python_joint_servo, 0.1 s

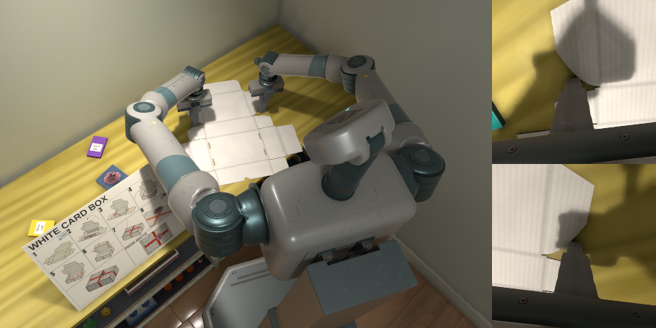R joints 75 16 -108 58 90 -64 45, 712 -134 12, -2 1 -100, 0 -100 -1, 0. L joints 72 18 -101 59 83 -67 44, 710 149 13, -1 0 -100, 0 -100 0, 0. Torso joints 849. Base. Camera -229 350 1367, 45 -22 -86, -30 -95 8
right.servo_j([1.308, 0.272, -1.892, 1.007, 1.570, -1.111, 0.778])
right.gripper.move(0.000)
left.servo_j([1.255, 0.314, -1.763, 1.036, 1.449, -1.177, 0.776])
left.gripper.move(0.000)
torso.move(0.849)
base.move(0.000, 0.000, 0.000)

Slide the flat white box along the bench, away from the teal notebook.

right.servo_j([1.287, 0.254, -1.851, 0.823, 1.611, -1.131, 0.602])
left.servo_j([1.240, 0.157, -1.726, 0.762, 1.483, -1.192, 0.648])
